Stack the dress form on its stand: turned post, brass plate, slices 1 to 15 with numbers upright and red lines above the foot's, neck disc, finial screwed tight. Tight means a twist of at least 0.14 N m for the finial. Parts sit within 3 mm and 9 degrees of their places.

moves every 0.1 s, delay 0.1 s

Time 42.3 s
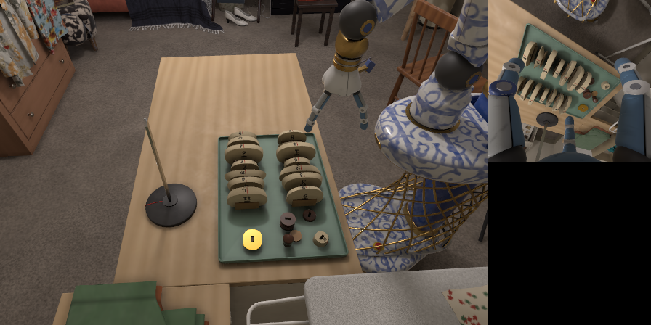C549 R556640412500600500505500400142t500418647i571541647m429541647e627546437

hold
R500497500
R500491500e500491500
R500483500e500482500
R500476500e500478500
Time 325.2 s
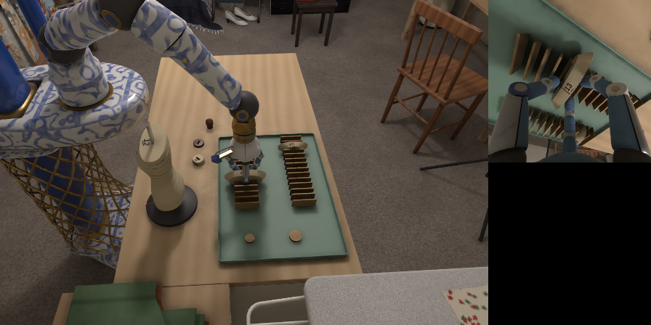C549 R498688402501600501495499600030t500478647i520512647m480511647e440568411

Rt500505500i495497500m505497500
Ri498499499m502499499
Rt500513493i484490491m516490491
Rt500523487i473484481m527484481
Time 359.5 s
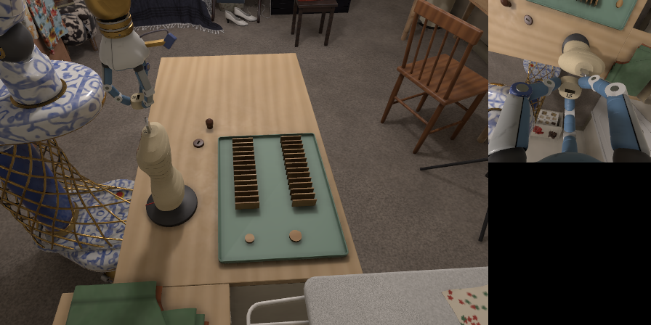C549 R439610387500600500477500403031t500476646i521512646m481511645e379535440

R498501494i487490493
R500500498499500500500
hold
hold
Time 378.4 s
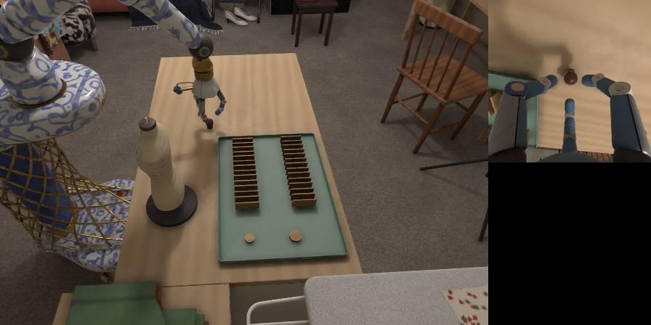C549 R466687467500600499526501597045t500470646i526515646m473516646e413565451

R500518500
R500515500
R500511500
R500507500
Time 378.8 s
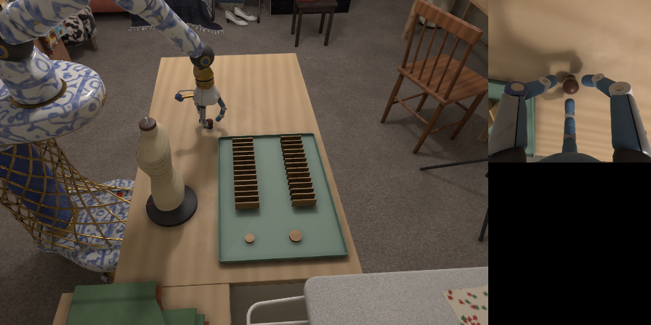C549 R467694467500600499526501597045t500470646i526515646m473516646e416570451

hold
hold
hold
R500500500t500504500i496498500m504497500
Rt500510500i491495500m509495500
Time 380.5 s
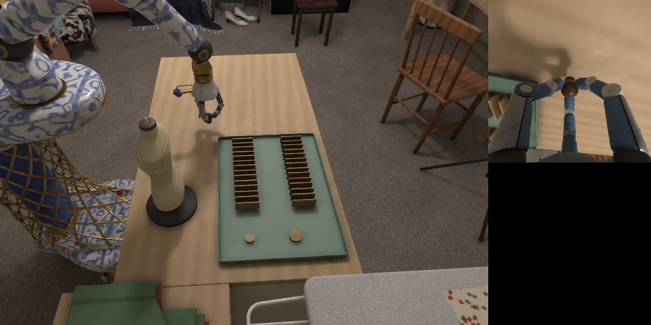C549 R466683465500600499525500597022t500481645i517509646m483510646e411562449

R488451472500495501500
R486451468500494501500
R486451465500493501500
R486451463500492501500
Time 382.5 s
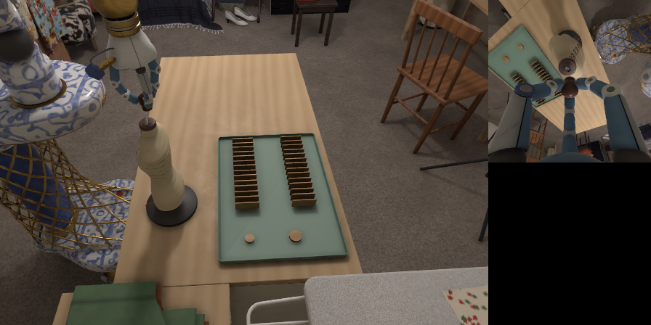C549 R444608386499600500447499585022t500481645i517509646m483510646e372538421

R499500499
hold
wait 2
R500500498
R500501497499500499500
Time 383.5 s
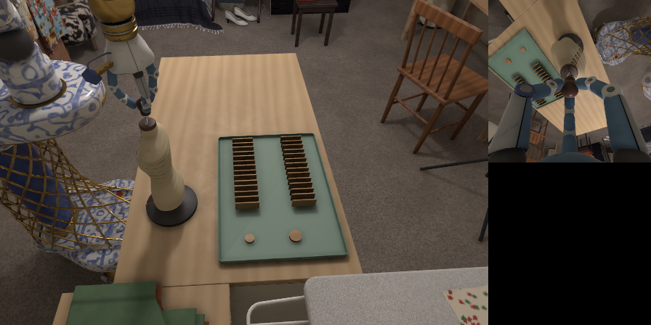C549 R444609383500600499447501585022t500481645i517509646m483510646e371538420

R499507499
R500507499
R500505499
R500506500
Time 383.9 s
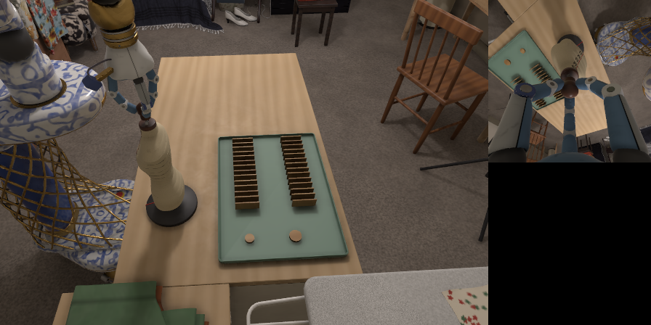C549 R444611383500600499447501585022t500482645i516510646m483510646e372538420

hold
R501504499
hold
hold
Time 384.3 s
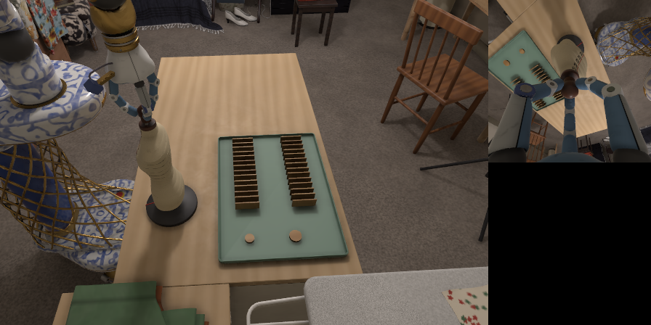C549 R444612383500600499447501585022t500481645i517509646m483510646e372539419

hold
hold
Rt500505498m510493495
hold
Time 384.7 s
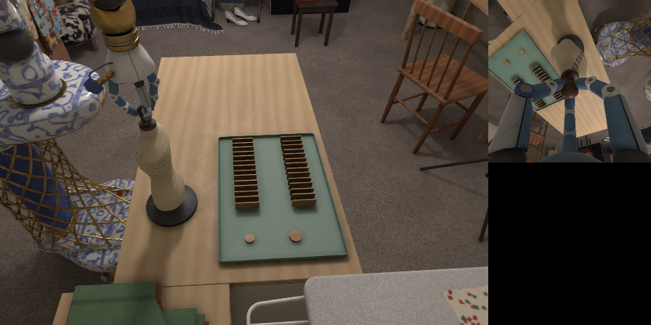C549 R444612383500600499447501585022t500481645i517509646m483510646e372539419

R501500501
hold
hold
R500501500
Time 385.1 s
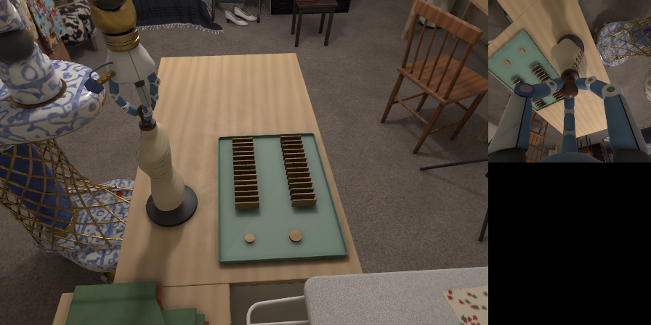C549 R444612383500600499447501585022t500481645i517509646m483509646e372539420

R500502500
R500502500500501500500
R500501501500503500500t500507497m508496496
R500501501500508500500
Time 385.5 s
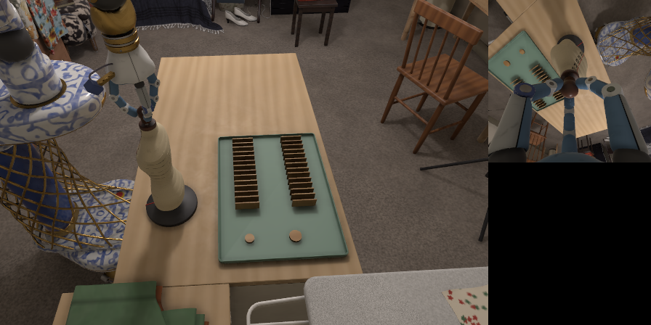C549 R444613383500600499451501587022t500480646i518509646m484509645e372539420

R500501500500515500500
R500500500500531500500
R501500500500548500500
R501501500500556500500
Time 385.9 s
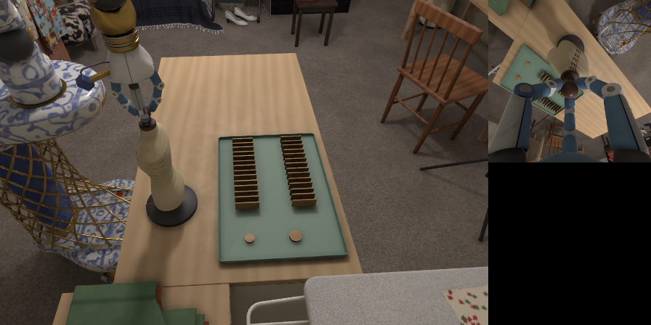C549 R444613383500600499503501600022t500480645i518509646m484509645e373538421

R501501501500557500500
R500500500500557500500
R500500500500557500500
R501501500500557500500
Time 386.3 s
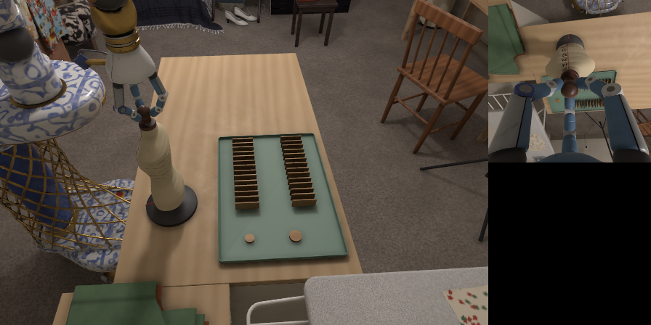C549 R444613383499600499579501562023t500480646i518509646m484509645e375538425

R500501500500557500500
R500500500500557500500
R500500500500558500500e504501502
R500501500501557500500
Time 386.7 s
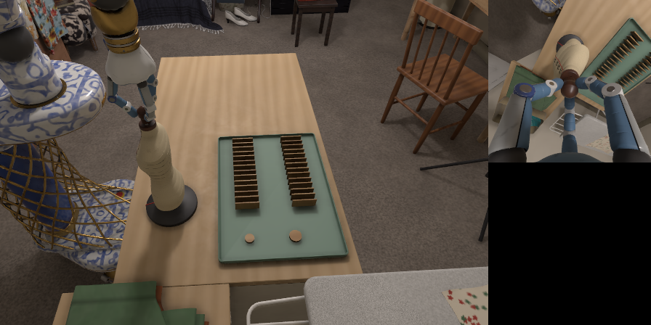C549 R444613383499600499600501491023t500480645i517509646m483509645e377538427

R500501500501557500500
R500500500500557500500
R500500500500556500500i490497496m507494496
R500500500500556500500
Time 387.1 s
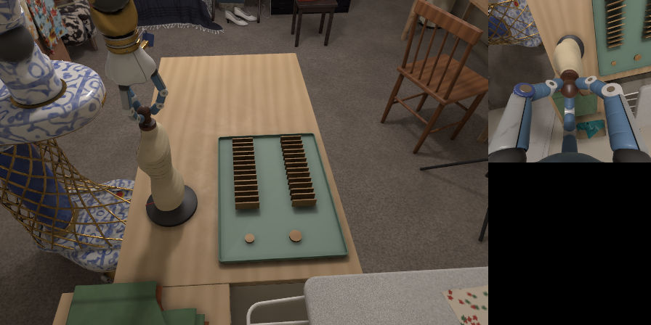C549 R444613383499600501549501413023t500480645i517509646m483509645e379538429

R500500500500557500500
R499500500500557500500
R499500500500557500500
R499500500500557500500
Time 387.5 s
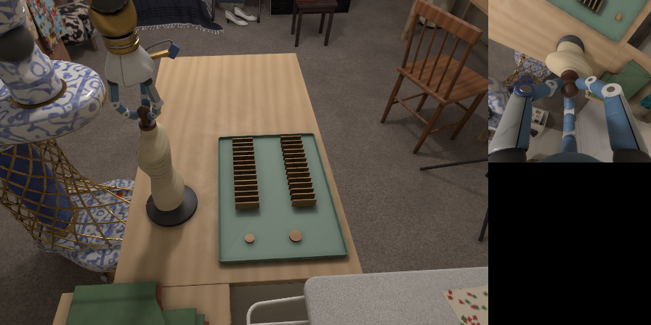C549 R444613383500600501465501406023t500480645i517509646m483509645e381538433

R499500501500557500500
R499500501500557500500
R500500501500558500500
R500500501500557500500
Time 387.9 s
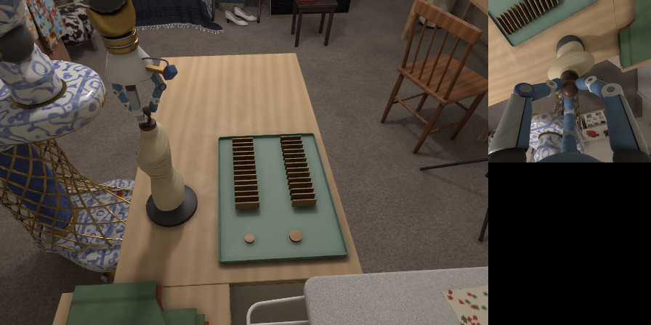C549 R444613383501600500410501456023t500481645i517509646m483509645e383538436

R500500501500557500500
R500500501500557500500
R500500501500553500500i491496496m508495497
R500500501500533500500
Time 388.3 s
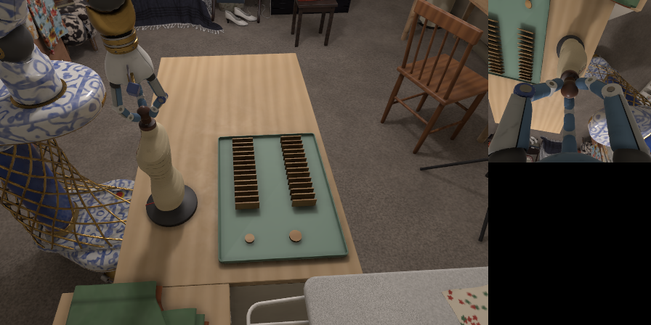C549 R444613383501600499408501538023t500480645i517509646m483509645e385539440

hold
R500500501500502501500
hold
hold
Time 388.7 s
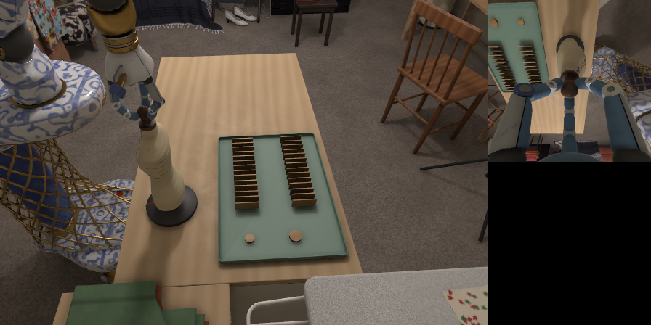C549 R444613383500600499412501548024t500480646i518509646m483509645e386539440

Rt500506498i492497497m505497498
Rt500502499i497499499m502499499
Rt500499500i501500500m499500500
Rt500499500i501501500m499501500
Rt500498500i501501500m498501500
Rt500498500i502502500m498501500
Rt500497500i502502500m497502500
hold
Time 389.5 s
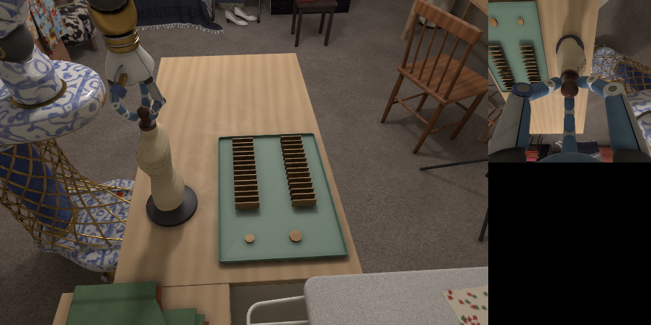C549 R444613383500600499412501547030t500476646i521511646m480511645e386539440

R500500499t500498500i502502500m497502500
Rt500498500m498502501
R500500500500496500500m498501501
R500500500500476500500
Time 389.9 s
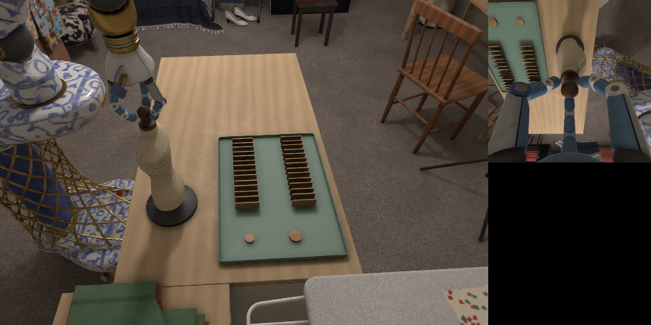C549 R444613383500600499411501545035t500474646i522512646m478513646e386539440

R499500500500455500500i501501500m499501500
R499500499500446500500
R500500500500444500500
R500499500500444500500
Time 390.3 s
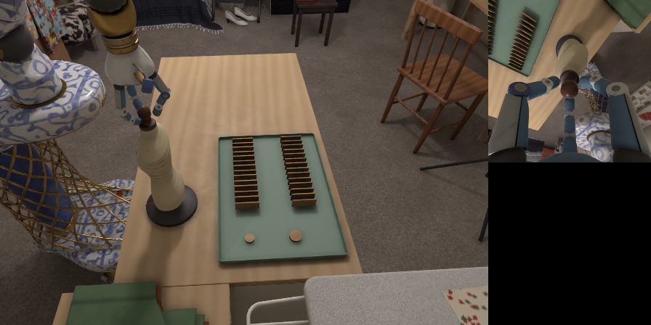C549 R444613383500600500407500462037t500474646i523513646m477514646e383538437

R500499500500444500500
R500500500501444500500
R500500500501443500500
R500500500500444500500e493499490
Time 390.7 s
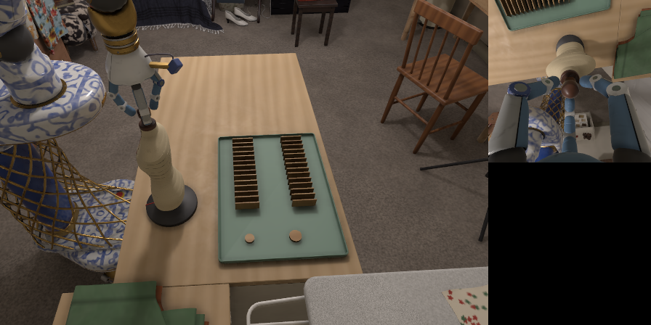C549 R444613383500600501468500405037t500474646i523513646m477514646e382538434

R500500499500444500500
R500500499500444500500
R500500500500444500500
R500499501500444500500
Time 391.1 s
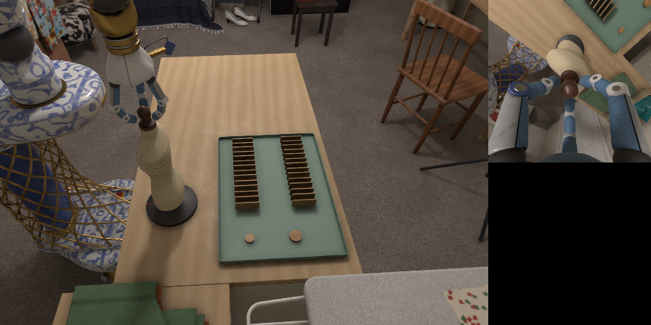C549 R444613383499600500550501413037t500474646i523513646m477514646e379538430

R500500500500444500500
R500500500500444500500
R500500500500444500500
R500500500500444501500
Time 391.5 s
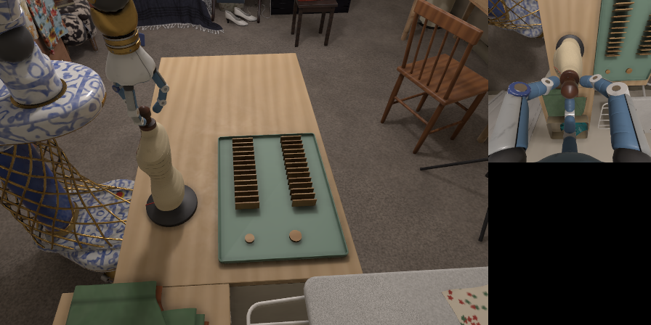C549 R444613383499600499598501480037t500474646i523513646m477514646e377538428

R500500500500444501500
R500500500500444500500
R500500500500444500500
R500500500500444500500
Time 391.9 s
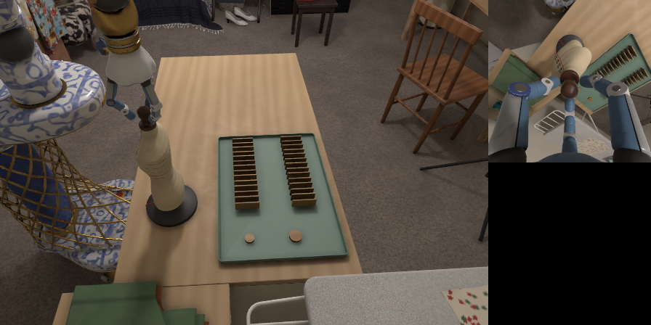C549 R444613383499600499586502552037t500474646i523513646m477514646e376538425

R500500500500445500500
R499499500500444500500
R500499500500447500500
R500500500500468500500
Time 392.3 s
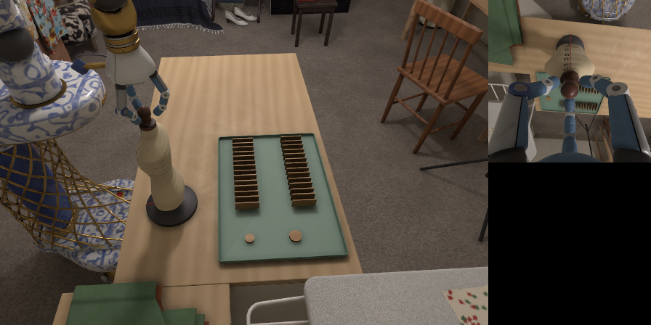C549 R444613383500600499514501599037t500474646i523513646m477514646e374538423

R500500500500489500500
hold
hold
Rt500501500i498499500m502499500
Rt500507500i493496500m506496500
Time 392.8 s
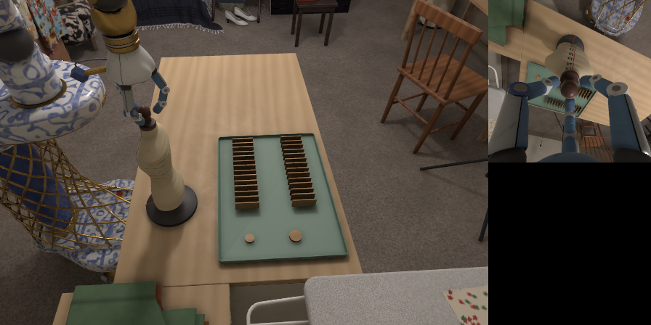C549 R444613383500600499510501599035t500474646i523513646m478513646e373538422

Rt500511500i490494500m509494500
Rt500511500i490494500m510494500
Rt500499500i499500499m501499499
Rt500502497i495497496m504498496
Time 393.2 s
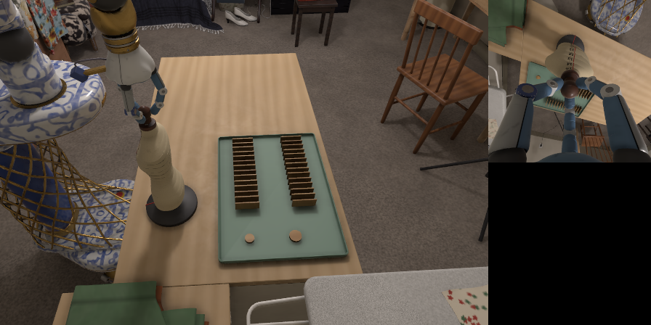C549 R444613383500600499510501599024t500480647i517510648m482510648e373538422

R500501501t500506496i491495494m508495494
Rt500507496m509495495
hold
R500499500500501500500
R500499500500504500500
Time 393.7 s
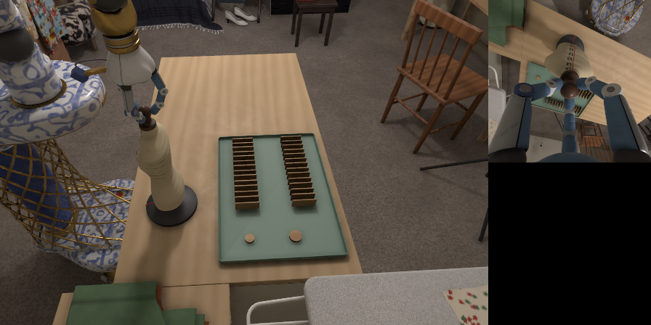C549 R444613383500600499511501599023t500480645i517509646m483510645e373538422

R500499500500508500500
R500499500500515500500
R500499500500531500500
R500499500500546500500
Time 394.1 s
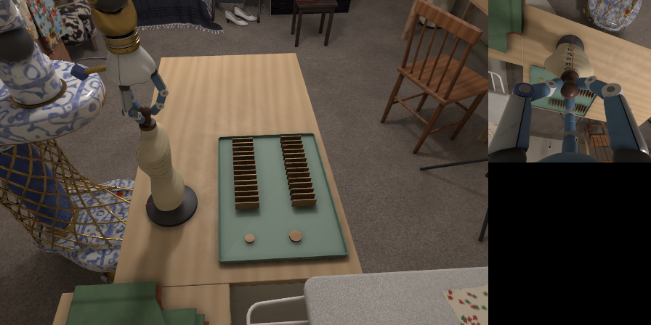C549 R444613383499600499529501596023t500480645i517509646m483510645e374538423

R500499500500553500500
R500499500500555500500
R500499500500555500500t500506498m507494497e503500503
R500499500500555500500
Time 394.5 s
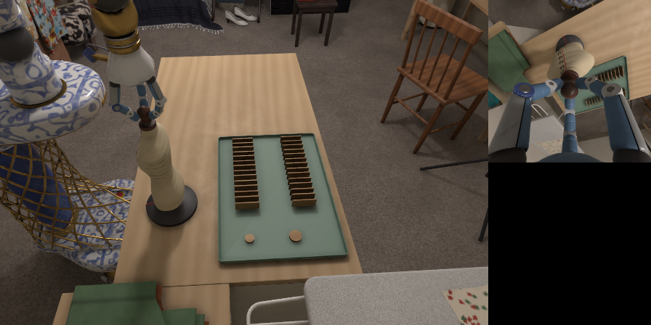C549 R444613383499600499593501536023t500480645i517509646m483510645e376538426

R500499500500555500500
R500499500500555500500
R499500500500555500500
R499500500500555500500
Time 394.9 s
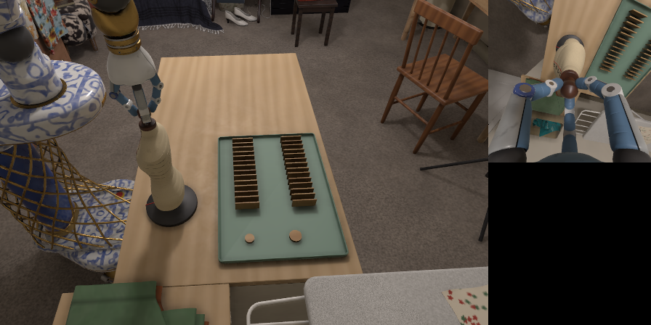C549 R444613383499600500594501465023t500480646i517509646m483510646e378538428

R499499500500555500500
R500499500500555500500
R500500500500554500500
R499499500500554500500
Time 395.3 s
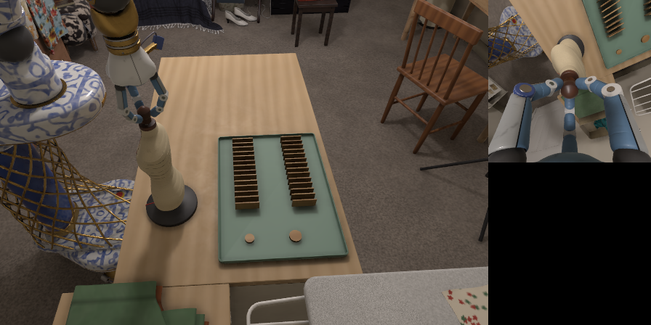C549 R444613383499600501527501404023t500480646i517509646m483510646e380538431

R499499501500555500500
R499500500500555500500
R499499500499555500500
R500499501499555500500
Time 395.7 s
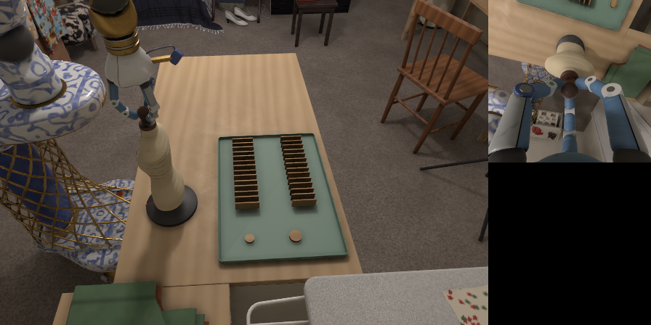C549 R444613383500600501457501410023t500480646i517509646m483510646e382538434

R500500501500556500500
R500500501500556499500
R500499501500555500500m506493496
R500499501500555500500
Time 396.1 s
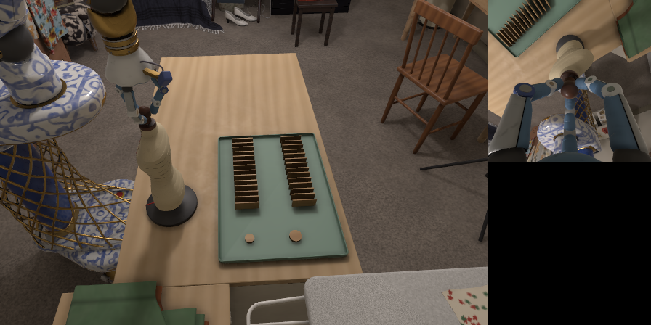C549 R444613383501600500404501472023t500480646i517509646m483510646e384538437

R500500500500555500500e503500505
R500499501500551500500
R500499500500531500500
R500499500500511500500
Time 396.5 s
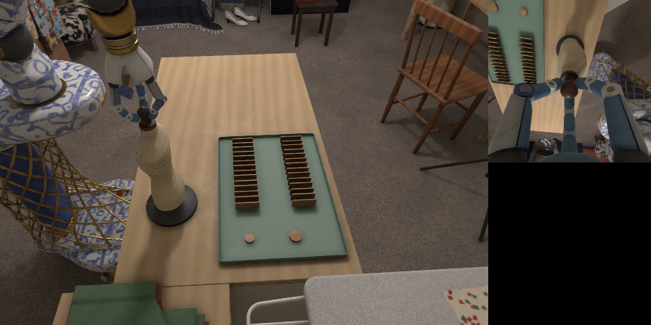C549 R444613383501600500411501546023t500480646i517509646m483509646e385539439

hold
hold
hold
hold
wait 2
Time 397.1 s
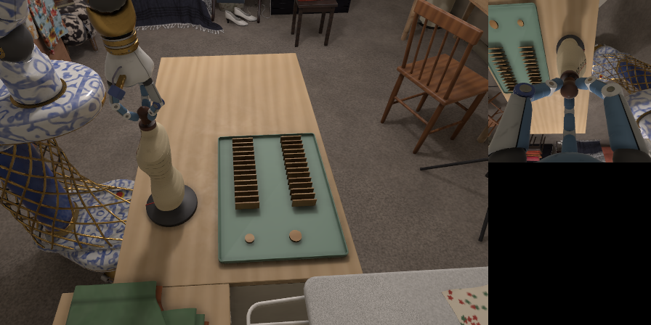C549 R444613383501600499413501550026t500478646i519510646m482510646e385539439

Rt500503499i496498498m503497498
Rt500499500i499500500m501500500
Ri501500500m499500500
Rt500498500i501501500m499501500
Rt500498500i502501500m498501500
Rt500497500i502502500m497501500
Ri503502500m497501500
Rt500498500i503502500m497502500
Rt500498500i503502500
hold
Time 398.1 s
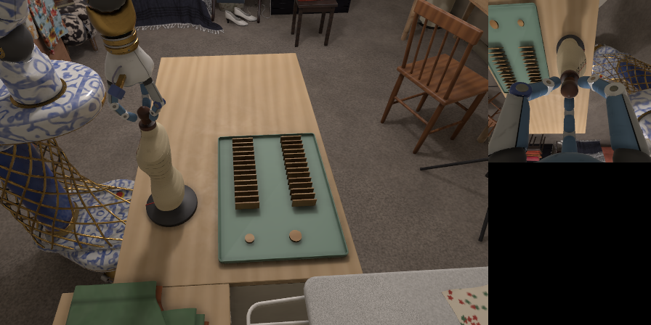C549 R444613383501600499413501550033t500475646i522512646m478512646e385539439

R499500500500488500500
R500500500500466500500m499501500
R500499500500450500500
R500499500500445500500
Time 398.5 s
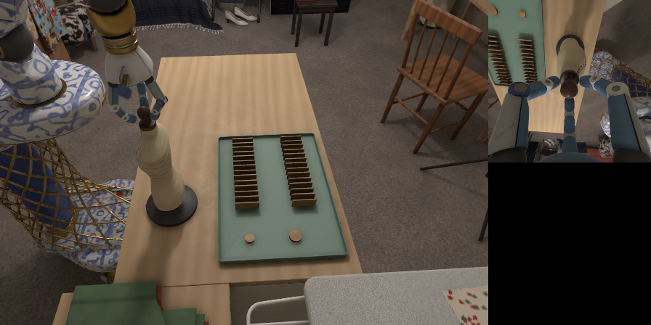C549 R444613383501600500402501518036t500474646i523513646m477513646e384538438

R500500500500444500500
R500500500500444500500
R500500500500444500500
R500499500500444500500
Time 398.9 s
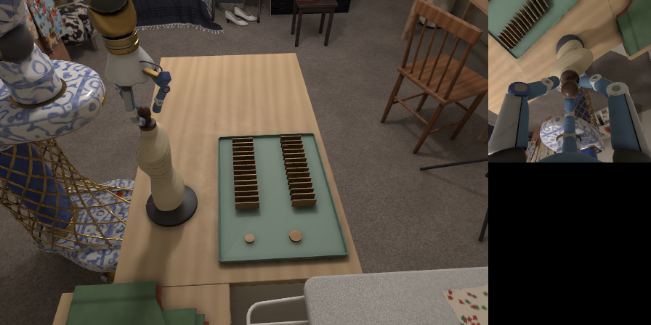C549 R444613383500600500428500430037t500474646i523513646m477513646e382538435

R500499500500444500500
R500500500500445500500
R500500500500444500500
R500500500500444500500
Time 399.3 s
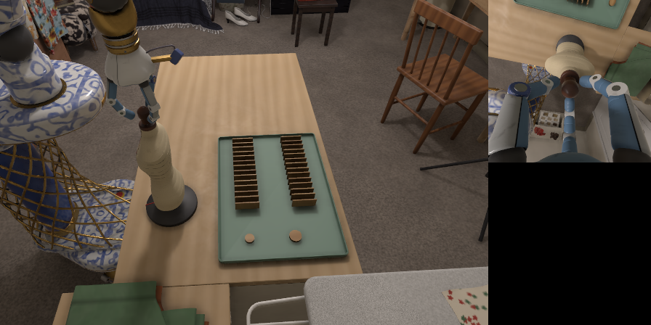C549 R444613383499600500504500400037t500474646i523513646m477513646e380538432

R500500500500444500500
R500500500500445500500
R500500500500444501500
R500500500500444501500
